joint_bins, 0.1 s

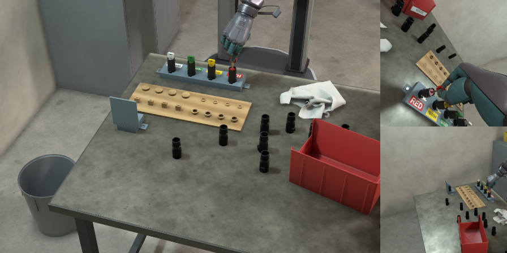R joints -13 79 85 -30 -47 24, 706 80 105, 2 -27 -96, 100 -3 3, 0, tips 16 45 122, 16 60 122, 6 37 82, -8 28 64, -17 31 57. Torso joints 676. Base. Camera 2237 465 1192, -71 -25 -66, -31 95 -3

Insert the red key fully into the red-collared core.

128 127 128 128 128 129 1 128 128 128 128 128 128 128 128 128 128 128 128 128 128 128 128 128 128 128
